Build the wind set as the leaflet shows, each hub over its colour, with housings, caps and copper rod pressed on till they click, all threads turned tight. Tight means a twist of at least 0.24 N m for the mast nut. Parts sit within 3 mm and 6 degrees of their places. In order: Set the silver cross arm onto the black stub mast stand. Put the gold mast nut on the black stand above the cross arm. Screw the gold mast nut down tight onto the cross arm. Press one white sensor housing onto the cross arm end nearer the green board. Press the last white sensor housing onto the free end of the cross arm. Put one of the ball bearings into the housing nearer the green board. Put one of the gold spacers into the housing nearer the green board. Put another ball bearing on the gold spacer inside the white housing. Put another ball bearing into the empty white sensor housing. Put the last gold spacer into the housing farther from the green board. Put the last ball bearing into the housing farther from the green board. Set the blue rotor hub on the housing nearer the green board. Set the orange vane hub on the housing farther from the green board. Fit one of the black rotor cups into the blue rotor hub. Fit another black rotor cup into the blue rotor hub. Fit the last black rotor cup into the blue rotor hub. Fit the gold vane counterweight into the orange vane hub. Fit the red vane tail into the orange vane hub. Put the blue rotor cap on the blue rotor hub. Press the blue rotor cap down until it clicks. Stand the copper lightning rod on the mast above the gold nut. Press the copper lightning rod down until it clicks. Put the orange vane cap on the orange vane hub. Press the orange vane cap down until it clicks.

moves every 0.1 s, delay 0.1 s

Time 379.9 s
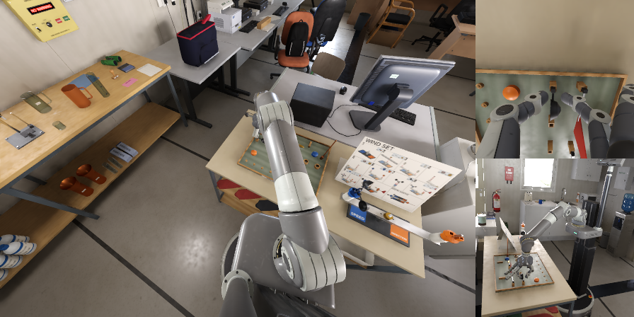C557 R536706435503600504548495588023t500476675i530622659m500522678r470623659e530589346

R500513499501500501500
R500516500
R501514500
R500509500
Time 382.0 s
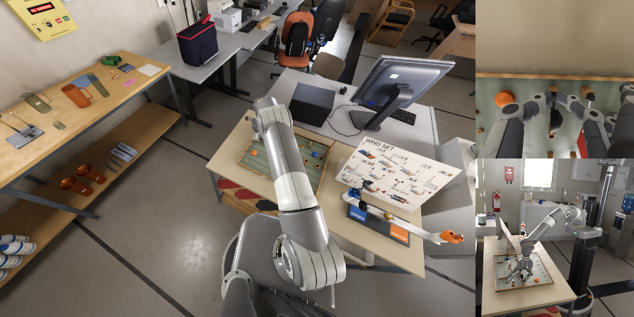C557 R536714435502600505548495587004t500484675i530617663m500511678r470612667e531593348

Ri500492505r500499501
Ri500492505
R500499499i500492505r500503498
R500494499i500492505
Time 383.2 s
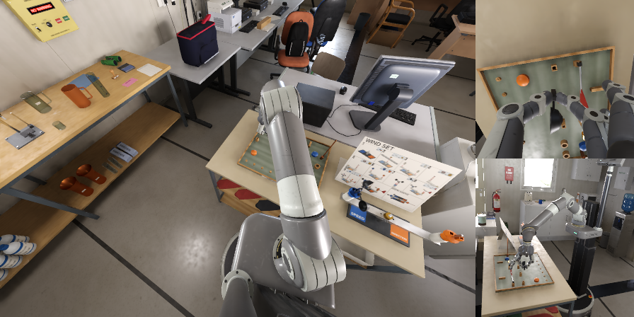C557 R545690426502600505569495572004t500484675i530595676m500511678r470603674e530572340

R537490464499531502500
R536492464498530501500
R536492464498531501500
R535492464499531501500
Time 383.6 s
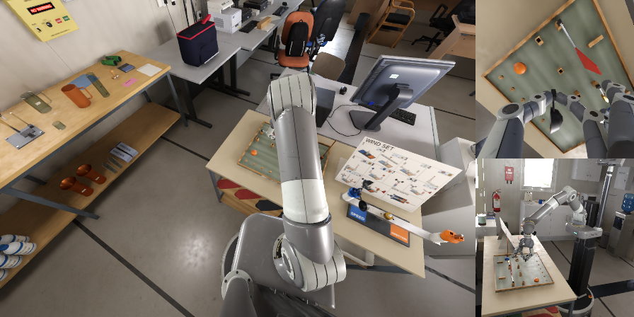C557 R561685410501600503595498532004t500484675i530595676m500511678r470603674e533560333

R536491463499530501500
R536491463498530501500
R535492464498531501500
R535492465498531501500
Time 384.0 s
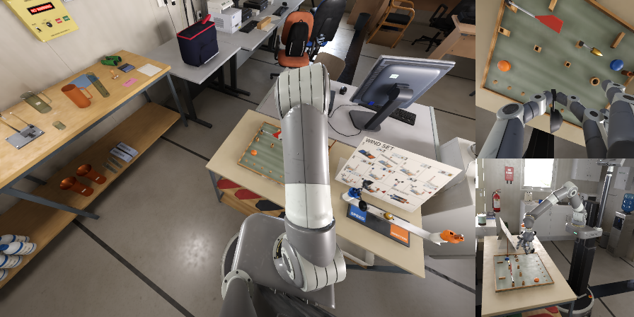C557 R576681394500600502599500485004t500484675i530595676m500511678r470603674e535552328

R536491464498530500500
R536491464499530500500
R535492464499530500500
R535491464498530500500
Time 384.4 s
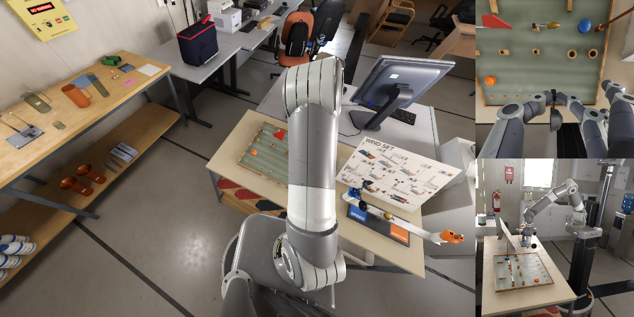C557 R592678378500600501581501441004t500484675i530595676m500511678r470603674e538547323

R536491465498530501500
R536492465498530500500
R536492464498530500500
R535492464498530500500
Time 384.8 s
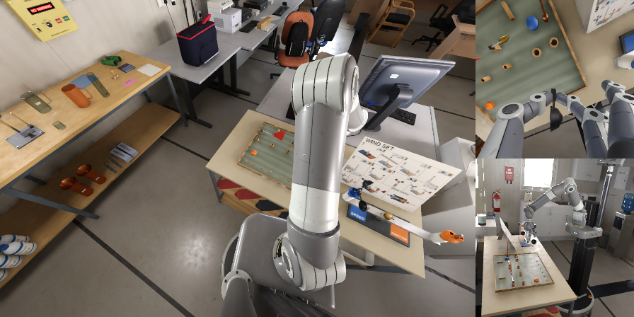C557 R608674362499600499546500411004t500484675i530595676m500511678r470603674e542545322

R535492464498530500500e508504505
R536491464498530499500
R536492464498530499500
R536493464498531500500
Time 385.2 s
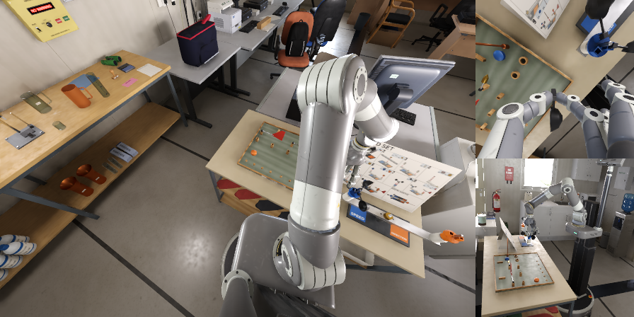C557 R624670346498600498500498400004t500484675i530595676m500511678r470603674e546546323

R535496465498530500500
R531506469498526499500
R524516475498521499500
R516517484499514499500
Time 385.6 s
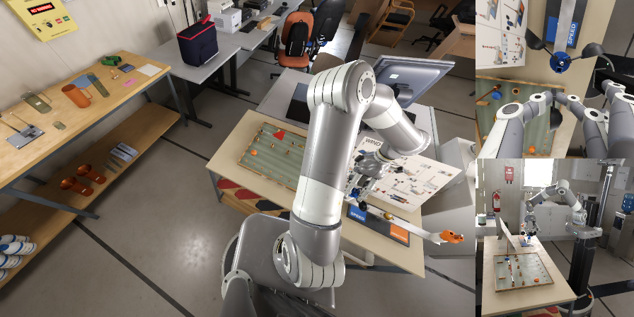C557 R638671332497600496458495409004t500484675i530595676m500511678r470603674e554550327

R509512491499507499500
R503506496
hold
R500500500500500500500
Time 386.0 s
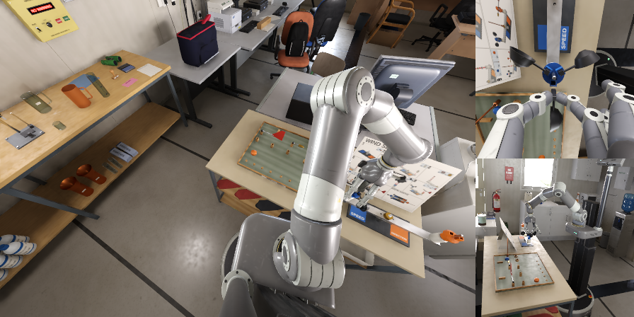C557 R642676328497600495449495414004t500484675i530595676m500511678r470603674e559555330

hold
hold
hold
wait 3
R501500500501500501500
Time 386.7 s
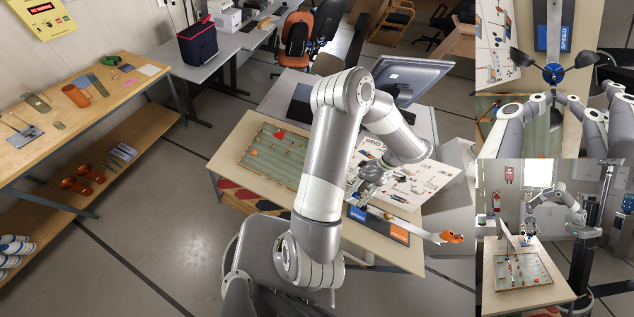C557 R642676328497600495449495414004t500484675i530595676m500511678r470603674e559556330

R504500499501500502500
R506501497501500504500
R505501497501501505500
R505501497502501504500
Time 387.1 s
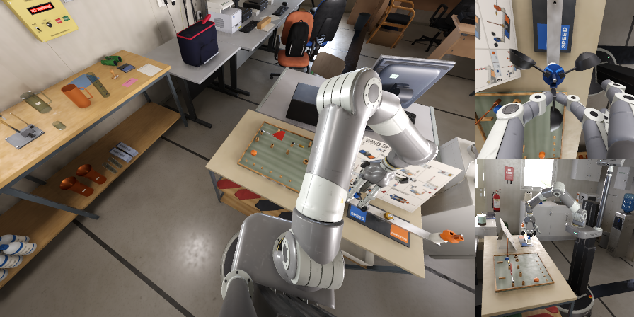C557 R643676328493600497449493414004t500484675i530595676m500511678r470603674e563556330

R505501497502500504500
R505501497502500504500
R506501497502500504500
R504501498
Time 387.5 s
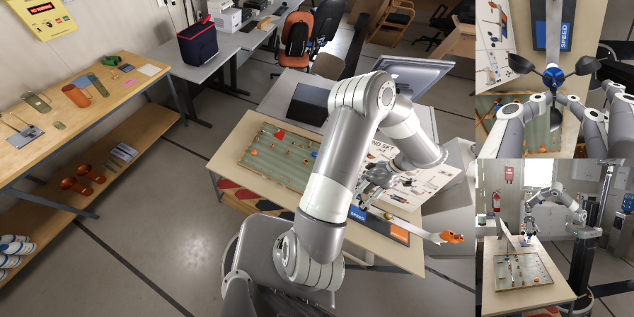C557 R645676327487599500449493414004t500484675i530595676m500511678r470603674e569556329

R501503499
R499504501
R499504501
R500504500
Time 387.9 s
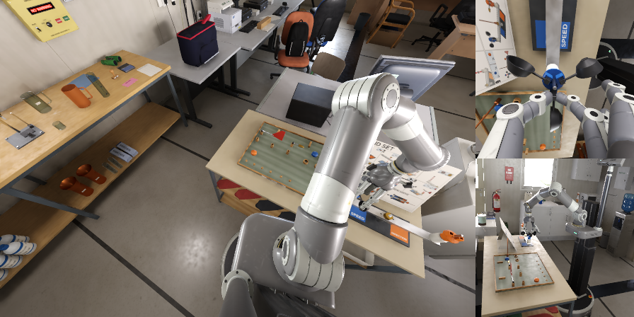C557 R646678326485599500449493414004t500484675i530595676m500511678r470603674e572557328

R499505500499500499500
R499505500
R499505501499499499500
R499506500499499498500
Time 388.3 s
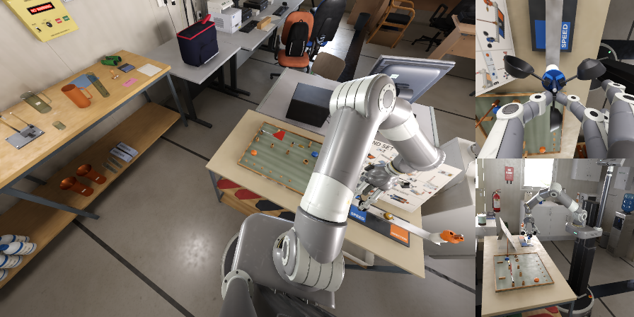C557 R646680326486599499449492414004t500484675i530595676m500511678r470603674e572558329

R499506500
R499505500
R500503500500499499500
hold
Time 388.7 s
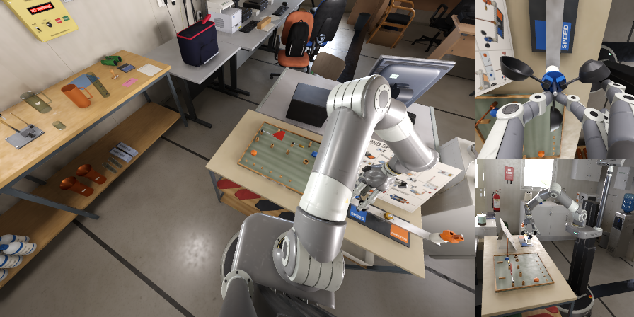C557 R645682326488599498450492414004t500484675i530595676m500511678r470603674e571560331

hold
R500501500
Rt500515494m500475487
Rt500506498m500489496r500502499
Rt500499500m500501500r500501500
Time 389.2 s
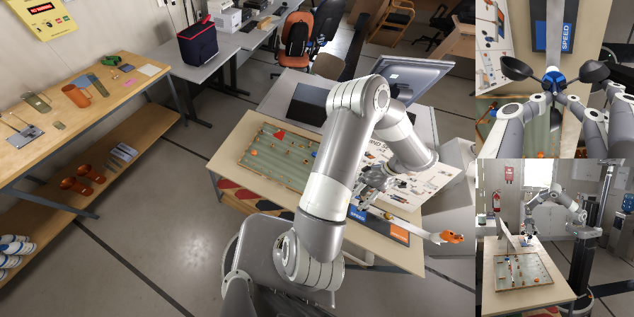C557 R645682326489599498451493413004t500484675i530595676m500511678r470603674e570559331

Rt500498500m500502500
Rt500497500m500503500
Rt500496500m500503500r500499501
Rt500492500i500512494m500509500r500509494
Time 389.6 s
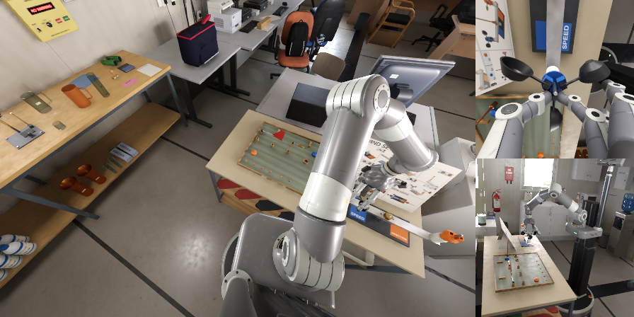C557 R645682326489599498451493413009t500482676i530595676m500514678r470603673e570560331

Rt500491500i500519490m500508500r500513491
Rt500496500i500519489m500505500r500515489
Rt500499500i500513491r500513489
Rt500502500r500510492
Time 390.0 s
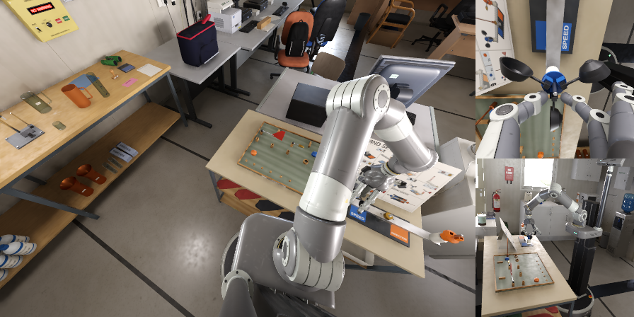C557 R645682326489599498451493413024t500475676i530612667m500522678r470614666e570560331

Ri500505496
Ri500505496
Ri500505496r500501499
Ri500505496
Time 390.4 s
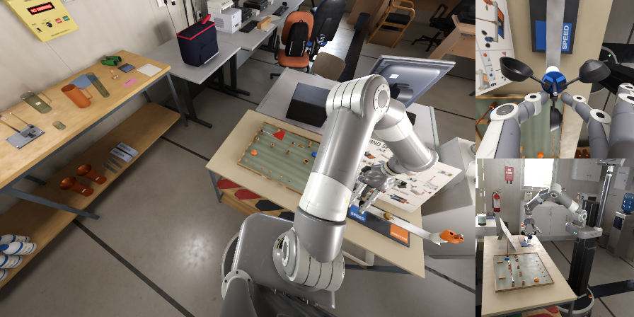C557 R645682326489599498451493413022t500476676i530618663m500522678r470624657e570560331

R500495500i500505495
R500488500i500504496
R497477502500498500500i500504496r500502498
R493467505501494500500
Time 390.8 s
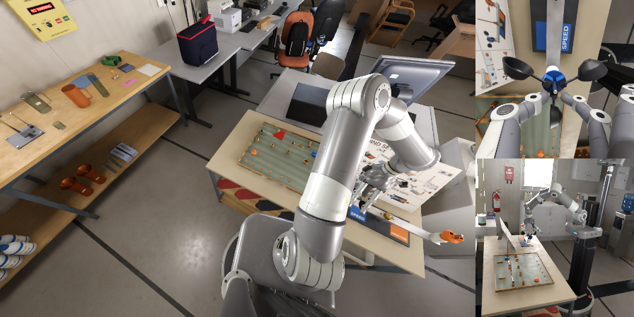C557 R645680326489599498451493413022t500476676i530621660m500522678r470623659e570558330

R484468511502486500500
R474476518503477500500r500503497
R469489524504471500500
R469500526504470500500
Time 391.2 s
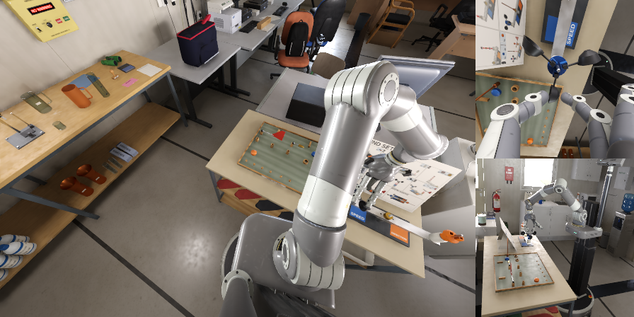C557 R639667331490599499470496405022t500476676i530621660m500522678r470623659e561548323

R471505526504470500500
R472506527504469500500
R473505528504469500500
R474505529504470500500
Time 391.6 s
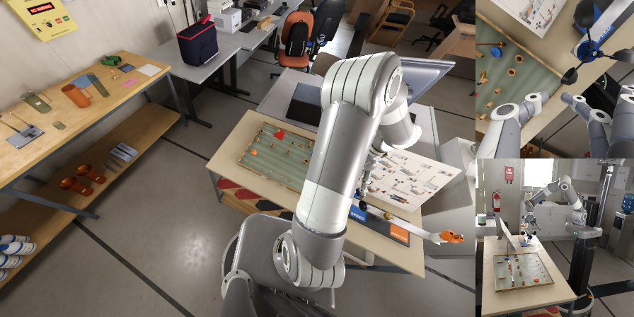C557 R625668343490600500517502401022t500476676i530621660m500522678r470622659e555542318

R476505530504470499500
R478506530504470499500
R479505530504470499500
R480505531504470499500
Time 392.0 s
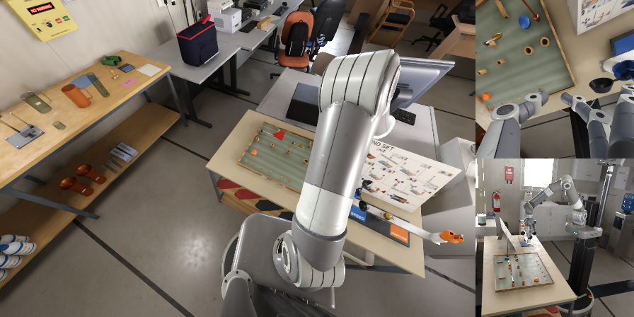C557 R615671356491600501560507420022t500476676i530621660m500522678r470622659e553541317

R482508532505470499500
R483513532504469499500
R485517533504469498500
R486521534504470498500
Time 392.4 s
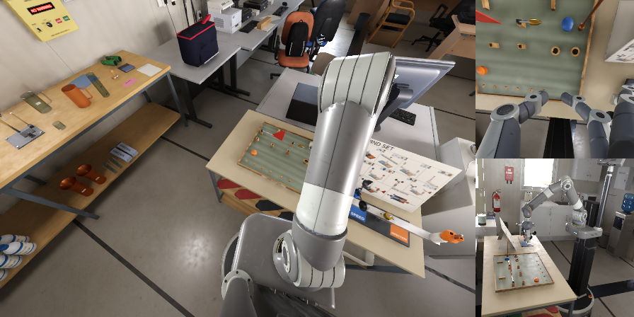C557 R606674370492600503590509457022t500476676i530621660m500522678r470622659e554543319

R487522534504470498500
R489523535504470498500
R491523536504470498500
R492523537504470498500
